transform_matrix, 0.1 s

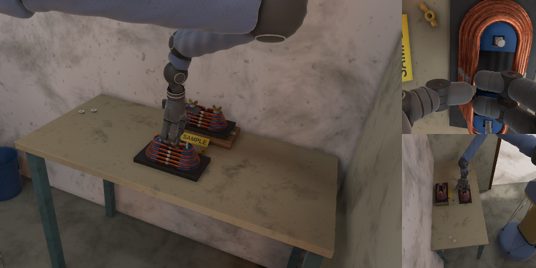R 557 -599 85, 13 -4 -99, -94 32 -13, 0, tips 0 -7 158, 15 15 160, -15 15 160. Base. Camera -435 -689 702, 86 0 -51, 5 -99 9
matrix: -0.327 -0.937 0.128 0.557 -0.945 0.324 -0.038 -0.599 -0.006 -0.133 -0.991 0.085; gripper: 0.000; thumb: 0.000 -0.007 0.158; index: 0.015 0.015 0.160; middle: -0.015 0.015 0.160
base: 0.000 0.000 0.000

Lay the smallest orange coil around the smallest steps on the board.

matrix: -0.327 -0.943 0.055 0.559 -0.945 0.327 -0.014 -0.600 -0.005 -0.056 -0.998 0.078; thumb: 0.000 0.009 0.146; index: 0.015 0.001 0.152; middle: -0.015 0.002 0.153
